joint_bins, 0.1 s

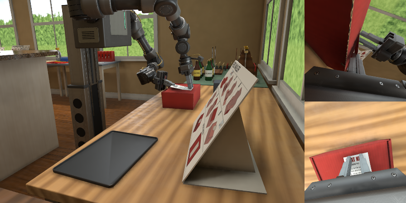R joints 94 -7 -123 85 -58 -6 6, 529 5 901, 21 -1 -98, -5 -100 0, 24. L joints 26 28 -101 112 58 -22 -65, 426 15 901, 81 -57 -14, 17 0 99, 0. Torso joints 813. Base. Camera 686 -1199 1146, -29 92 -26, 96 29 -3

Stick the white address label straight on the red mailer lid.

128 128 128 127 128 128 127 56 128 128 128 128 128 128 128 0 128 128 128 128
